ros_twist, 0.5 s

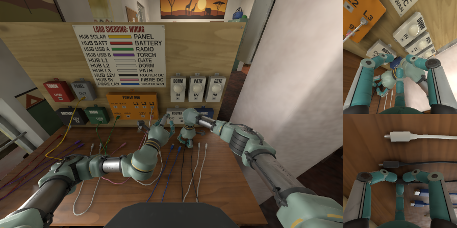R 612 -101 -1, 0 1 -100, -74 68 0, 15, tips 0 -15 132, 14 8 132, -14 8 132. L 543 22 259, 95 -30 0, -5 -16 99, 32, tips 0 24 147, 21 -12 146, -21 -12 147. Base. Head 0 36. Camera 113 1 609, 81 0 -59, 0 -100 0

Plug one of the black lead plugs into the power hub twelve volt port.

right_twist: {linear: {x: 0.000, y: 0.000, z: 0.000}, angular: {x: 0.00, y: 0.00, z: 0.00}}
right_gripper: {position: 0.000}
right_thumb: {thumb_x: 0.000, thumb_y: 0.010, thumb_z: -0.008}
right_index: {index_x: -0.014, index_y: -0.006, index_z: -0.008}
right_middle: {middle_x: 0.014, middle_y: -0.008, middle_z: -0.011}
left_twist: {linear: {x: 0.000, y: 0.000, z: 0.000}, angular: {x: 0.00, y: 0.00, z: 0.00}}
left_gripper: {position: 0.033}
left_thumb: {thumb_x: 0.000, thumb_y: 0.000, thumb_z: 0.000}
left_index: {index_x: 0.000, index_y: 0.000, index_z: 0.000}
left_middle: {middle_x: 0.000, middle_y: 0.000, middle_z: 0.000}
cmd_vel: {linear: {x: 0.000, y: 0.000}, angular: {z: 0.000}}
head: {pan: 0.00, tilt: 0.00}
